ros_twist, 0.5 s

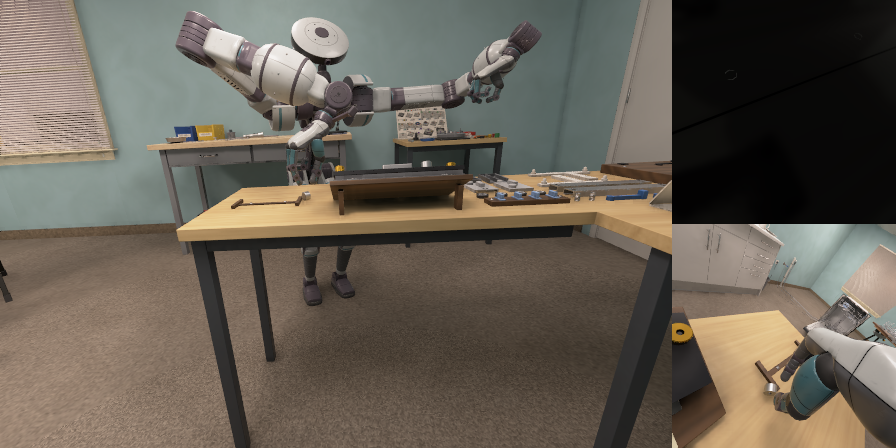R 703 -222 822, 1 -5 -100, 12 -99 5, 10, tips 21 36 152, 23 79 154, 8 54 93. L 521 570 1018, -1 0 -100, 33 94 0, 4, tips 25 -41 134, 26 -75 135, 9 -54 93. Base. Camera 1579 -406 969, -91 28 -31, 31 95 -5

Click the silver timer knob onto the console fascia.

right_twist: {linear: {x: -0.002, y: -0.004, z: -0.005}, angular: {x: 0.00, y: -0.01, z: 0.29}}
right_gripper: {position: 0.014}
right_thumb: {thumb_x: -0.002, thumb_y: -0.012, thumb_z: 0.001}
right_index: {index_x: -0.003, index_y: 0.013, index_z: 0.002}
right_middle: {middle_x: 0.000, middle_y: 0.000, middle_z: 0.003}
left_twist: {linear: {x: 0.000, y: 0.000, z: 0.000}, angular: {x: 0.00, y: 0.00, z: 0.00}}
left_gripper: {position: 0.004}
left_thumb: {thumb_x: 0.000, thumb_y: 0.000, thumb_z: 0.000}
left_index: {index_x: 0.000, index_y: 0.000, index_z: 0.000}
left_middle: {middle_x: 0.000, middle_y: 0.000, middle_z: 0.000}
cmd_vel: {linear: {x: 0.000, y: 0.000}, angular: {z: 0.000}}
